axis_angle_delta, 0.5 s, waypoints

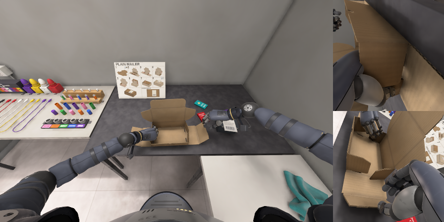R 499 -247 124, 3 18 -98, 34 92 18, 18, tips 15 29 125, 21 62 126, 4 62 126, -12 62 122, -28 64 109. L 519 90 28, 77 -4 -63, 9 99 5, 0, tips 11 -37 124, 21 -49 125, 5 -49 124, -12 -47 121, -27 -49 110. Base. Head 0 48. Camera 125 -1 672, 67 0 -74, 0 -100 0

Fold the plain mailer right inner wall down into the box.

right position: 1.1 3.5 0.2; rotation: -0.21 0.20 -0.96 25.5; gripper: 0.8; thumb: 0.0 0.5 -0.1; index: 0.0 -0.2 -0.1; middle: 0.0 -0.3 -0.2; ring: 0.0 -0.3 0.0; little: 0.0 -0.3 0.0
left position: 0.0 0.3 -1.3; rotation: 0.49 0.49 -0.73 0.6; thumb: 0.7 -3.5 -1.7; index: -0.2 1.9 -1.0; middle: 0.0 0.7 -0.4; ring: 0.1 0.3 -0.1; little: 0.0 0.0 0.0
